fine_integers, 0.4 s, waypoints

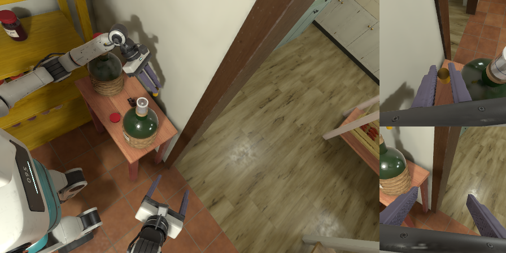R 503 -210 344, 63 44 -64, 57 -82 0, 100. L 645 204 307, 40 -53 -74, -80 -60 0, 24. Camera 352 -234 1058, 40 25 -88, 84 -48 25
50340,-20958,34361,-25171,-7923,-11769,9994,64502,20377,30655,23864,-11962,9158,2382

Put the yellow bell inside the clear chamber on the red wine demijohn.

50326,-20962,34363,-25182,-7905,-11776,9994,59321,16364,41656,24740,-10642,9505,2170
